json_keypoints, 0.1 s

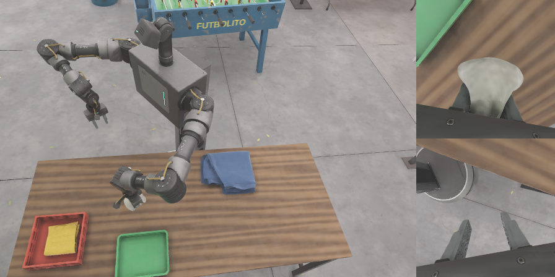R 357 -238 1009, 0 9 -100, 100 -10 -1, 48. L 487 245 949, -1 0 -100, -9 -100 0, 32. Base. Camera 644 782 2239, -45 -36 -82, -71 70 8
{"right": {"points": [356.7, -248.6, 1128.2, 323.0, -234.7, 1008.8, 391.2, -241.2, 1008.5]}, "left": {"points": [488.0, 244.9, 1068.8, 484.7, 218.5, 948.8, 489.6, 270.6, 948.7]}, "base": [0.0, 0.0, 0.000]}

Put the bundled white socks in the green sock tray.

{"right": {"points": [353.9, -249.7, 1129.0, 320.6, -235.8, 1009.6, 388.8, -242.3, 1009.4]}, "left": {"points": [485.9, 244.1, 1070.0, 482.9, 218.0, 950.1, 487.8, 269.7, 950.0]}, "base": [14.1, 0.4, 0.059]}
